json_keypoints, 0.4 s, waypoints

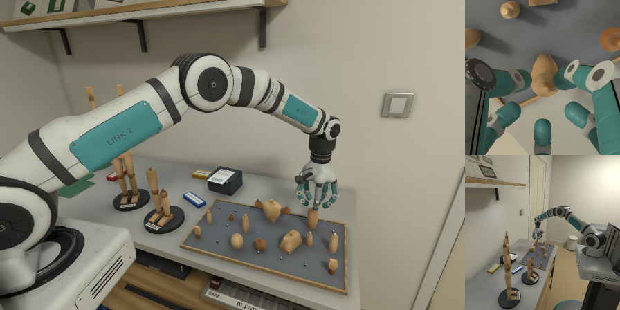R 578 -470 120, 0 0 -100, 100 0 0, 44, tips 0 -29 146, 28 -9 146, 18 24 146, -17 24 147, -28 -9 147. Camera -141 -408 600, 88 26 -41, 26 -96 -4
{"arm": {"points": [577.7, -470.2, 240.3, 545.9, -469.8, 120.3, 609.6, -469.8, 120.3], "thumb": [0.0, -29.4, 146.1], "index": [28.0, -9.4, 146.2], "middle": [17.9, 24.4, 146.4], "ring": [-17.3, 24.2, 146.6], "little": [-28.4, -9.2, 146.6]}}

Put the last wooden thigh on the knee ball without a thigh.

{"arm": {"points": [580.0, -466.9, 203.2, 548.2, -466.6, 83.2, 611.8, -466.5, 83.2], "thumb": [0.0, -29.1, 146.1], "index": [28.2, -9.4, 146.2], "middle": [18.0, 24.4, 146.4], "ring": [-17.3, 24.4, 146.6], "little": [-27.9, -9.1, 146.7]}}
